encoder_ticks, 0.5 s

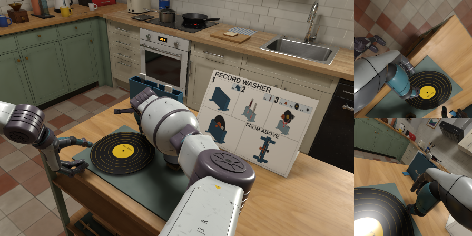R joints 87 -9 -87 56 43 -41 38, 796 406 62, 16 14 -98, 73 65 21, 46, tips 22 25 153, 30 91 155, 5 91 155. L joints 82 92 -95 134 50 -49 -135, 513 414 78, 88 -17 -45, 44 -10 89, 52, tips 21 -22 153, 30 -94 155, 6 -94 154. Torso joints 528. Base. Camera 138 -236 698, 68 48 -55, 60 -80 5
3035,1946,1053,2690,2538,1579,2483,46,22,25,153,30,91,155,5,91,155,2977,3091,972,3571,2613,1489,511,52,21,-22,153,30,-94,155,6,-94,154,528,0,0,2048

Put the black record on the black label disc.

3034,1946,1053,2690,2536,1580,2485,46,21,25,154,30,91,155,6,91,155,2966,3082,966,3563,2597,1497,523,52,21,-22,153,30,-93,155,6,-94,154,529,0,0,2048
